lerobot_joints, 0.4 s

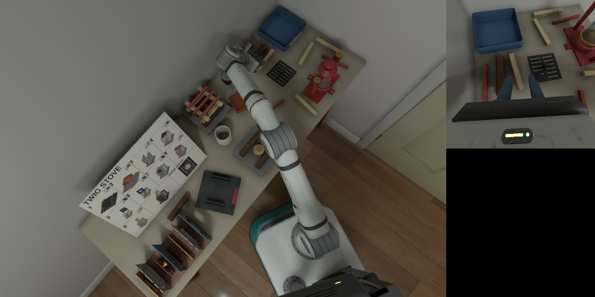R joints -2 50 54 138 -73 85, 788 -122 79, 13 -63 -76, -95 -29 8, 33. Torso joints 302. Camera 142 218 1340, 28 -4 -96, -42 -90 -9
{"j1.pos": -1.6, "j2.pos": 50.0, "j3.pos": 53.6, "j4.pos": 138.3, "j5.pos": -73.4, "j6.pos": 84.5, "grip.pos": 30, "t1.pos": 301.6}

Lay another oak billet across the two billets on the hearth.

{"j1.pos": -1.1, "j2.pos": 60.3, "j3.pos": 35.2, "j4.pos": 139.5, "j5.pos": -74.4, "j6.pos": 80.1, "grip.pos": 30, "t1.pos": 301.6}
